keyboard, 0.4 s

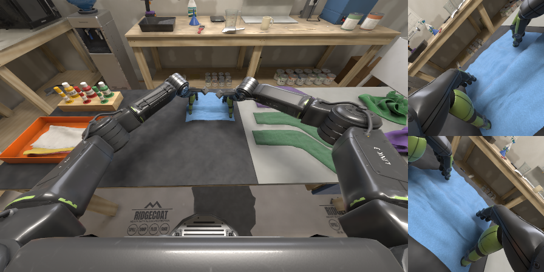R 124 478 558, -2 100 6, -20 -7 98, 96, tips 15 -9 124, 21 105 124, 4 107 126, -12 107 121, -28 104 102. L -58 478 583, 1 100 6, -22 6 -97, 95, tips 15 8 124, 21 -102 125, 4 -102 125, -13 -102 122, -28 -102 104. Base. Head 0 52. Camera 495, 0 79 61, 100 0 0

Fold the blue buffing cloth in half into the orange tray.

R> s3 thumb 0 -3 -1 L> x15
